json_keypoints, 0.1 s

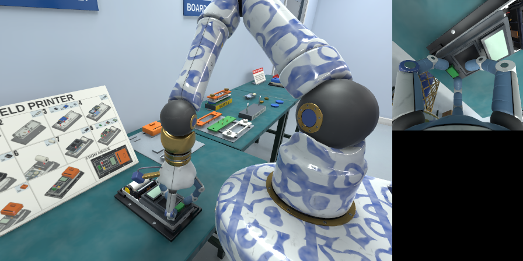R 341 29 45, 5 -1 -100, 20 -98 2, 36, tips 0 -27 133, 21 12 132, -22 14 133. Base. Camera 149 385 469, 33 -83 -45, -93 -38 2
{"arm": {"points": [335.1, 29.8, 164.7, 335.3, 56.0, 44.3, 346.3, 1.6, 45.3], "thumb": [0.0, -26.9, 132.8], "index": [21.1, 11.9, 131.6], "middle": [-22.3, 13.8, 132.9]}, "base": [0.0, 0.0, 0.000]}

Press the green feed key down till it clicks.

{"arm": {"points": [335.1, 29.8, 165.1, 335.2, 56.7, 44.7, 346.5, 0.8, 45.8], "thumb": [0.0, -26.8, 132.8], "index": [22.5, 12.5, 132.3], "middle": [-22.7, 13.4, 132.9]}, "base": [0.1, 0.1, 0.000]}
